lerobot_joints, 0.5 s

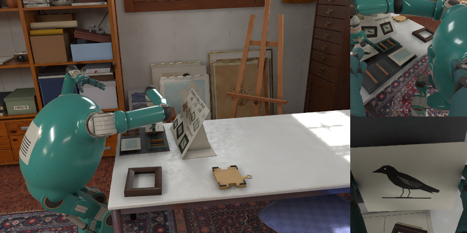R joints 114 29 -66 81 83 -96 16, 527 51 43, 1 1 -100, 50 86 1, 126, tips 0 -84 140, 12 82 142, -12 82 142. L joints 28 60 72 135 -32 91 -97, 244 256 306, 16 -93 -34, -98 -20 9, 126, tips 0 75 145, 12 -74 147, -12 -74 147. Torso joints 317. Base. Camera -428 -1545 837, 54 76 -37, 81 -59 -4
{"right_j1.pos": 114.4, "right_j2.pos": 29.2, "right_j3.pos": -66.4, "right_j4.pos": 81.2, "right_j5.pos": 83.0, "right_j6.pos": -96.1, "right_j7.pos": 16.2, "right_grip.pos": 100, "right_thumb_x.pos": 0.0, "right_thumb_y.pos": -83.8, "right_thumb_z.pos": 140.2, "right_index_x.pos": 11.5, "right_index_y.pos": 81.7, "right_index_z.pos": 141.7, "right_middle_x.pos": -11.5, "right_middle_y.pos": 81.6, "right_middle_z.pos": 141.8, "left_j1.pos": 28.5, "left_j2.pos": 60.2, "left_j3.pos": 71.7, "left_j4.pos": 134.7, "left_j5.pos": -32.3, "left_j6.pos": 91.1, "left_j7.pos": -96.8, "left_grip.pos": 100, "left_thumb_x.pos": 0.0, "left_thumb_y.pos": 75.1, "left_thumb_z.pos": 145.5, "left_index_x.pos": 11.5, "left_index_y.pos": -74.1, "left_index_z.pos": 146.5, "left_middle_x.pos": -11.5, "left_middle_y.pos": -74.1, "left_middle_z.pos": 146.5, "t1.pos": 316.5, "forward.pos": 0.0, "left.pos": 0.0, "turn_left.pos": 0.0}

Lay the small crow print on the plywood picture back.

{"right_j1.pos": 108.1, "right_j2.pos": 46.5, "right_j3.pos": -61.0, "right_j4.pos": 108.9, "right_j5.pos": 87.3, "right_j6.pos": -100.2, "right_j7.pos": 51.2, "right_grip.pos": 100, "right_thumb_x.pos": 0.0, "right_thumb_y.pos": -78.5, "right_thumb_z.pos": 142.9, "right_index_x.pos": 11.5, "right_index_y.pos": 77.2, "right_index_z.pos": 143.7, "right_middle_x.pos": -11.5, "right_middle_y.pos": 77.2, "right_middle_z.pos": 143.7, "left_j1.pos": 28.5, "left_j2.pos": 60.2, "left_j3.pos": 71.7, "left_j4.pos": 134.7, "left_j5.pos": -32.3, "left_j6.pos": 91.2, "left_j7.pos": -96.7, "left_grip.pos": 100, "left_thumb_x.pos": 0.0, "left_thumb_y.pos": 75.2, "left_thumb_z.pos": 145.4, "left_index_x.pos": 11.5, "left_index_y.pos": -74.1, "left_index_z.pos": 146.5, "left_middle_x.pos": -11.5, "left_middle_y.pos": -74.1, "left_middle_z.pos": 146.5, "t1.pos": 316.3, "forward.pos": 0.0, "left.pos": 0.0, "turn_left.pos": 0.0}
